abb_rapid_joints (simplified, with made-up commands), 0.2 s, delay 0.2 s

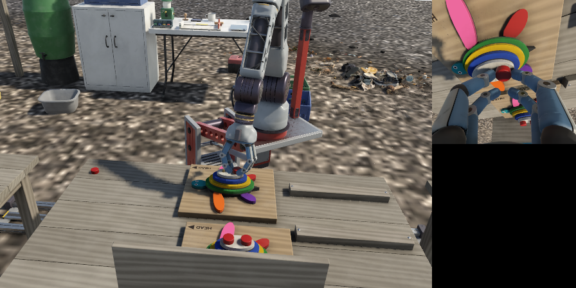R joints 47 11 137 -3 14 -86, 594 -322 109, 21 -24 -95, 75 66 -1, 24, tips 18 -20 147, 18 19 146, -18 14 145, -18 -15 145. Torso joints 355. Camera 1434 -826 752, -77 40 -49, 45 89 2
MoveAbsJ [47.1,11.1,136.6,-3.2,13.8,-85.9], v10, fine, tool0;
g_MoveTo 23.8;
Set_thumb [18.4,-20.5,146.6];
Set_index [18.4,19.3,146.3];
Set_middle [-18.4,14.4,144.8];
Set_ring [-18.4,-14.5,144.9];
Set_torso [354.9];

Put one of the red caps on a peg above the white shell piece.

MoveAbsJ [47.2,10.9,136.6,-3.1,14.0,-85.9], v10, fine, tool0;
g_MoveTo 27.7;
Set_thumb [18.4,-22.5,146.9];
Set_index [18.4,21.5,146.6];
Set_middle [-18.4,16.5,144.8];
Set_ring [-18.4,-16.6,144.9];
